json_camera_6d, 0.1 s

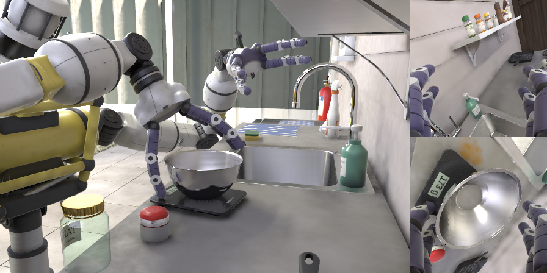R -18 74 963, 52 86 0, 85 -51 15, 202, tips 29 -116 235, 29 117 235, -29 116 235, -29 -116 235. L 218 -223 1179, 38 25 -89, -85 46 -24, 202, tips 29 117 235, 29 -117 234, -29 -117 234, -29 117 234. Camera 372, -1 -98 -20
{"right": {"position": [-0.018, 0.074, 0.963], "rotation": [-0.124, 0.076, 0.989, 0.846, -0.512, 0.146], "gripper": 0.202, "thumb": [0.029, -0.116, 0.235], "index": [0.029, 0.117, 0.235], "middle": [-0.029, 0.116, 0.235], "ring": [-0.029, -0.116, 0.235]}, "left": {"position": [0.218, -0.223, 1.179], "rotation": [-0.352, -0.850, -0.392, -0.855, 0.463, -0.236], "gripper": 0.202, "thumb": [0.029, 0.117, 0.235], "index": [0.029, -0.117, 0.234], "middle": [-0.029, -0.117, 0.234], "ring": [-0.029, 0.117, 0.234]}}

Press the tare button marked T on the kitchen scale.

{"right": {"position": [-0.017, 0.080, 0.964], "rotation": [-0.123, 0.075, 0.990, 0.843, -0.518, 0.144], "gripper": 0.202, "thumb": [0.029, -0.117, 0.235], "index": [0.029, 0.116, 0.234], "middle": [-0.029, 0.116, 0.235], "ring": [-0.029, -0.117, 0.234]}, "left": {"position": [0.219, -0.222, 1.179], "rotation": [-0.351, -0.850, -0.392, -0.855, 0.462, -0.236], "gripper": 0.202, "thumb": [0.029, 0.117, 0.235], "index": [0.029, -0.117, 0.234], "middle": [-0.029, -0.117, 0.234], "ring": [-0.029, 0.117, 0.234]}}
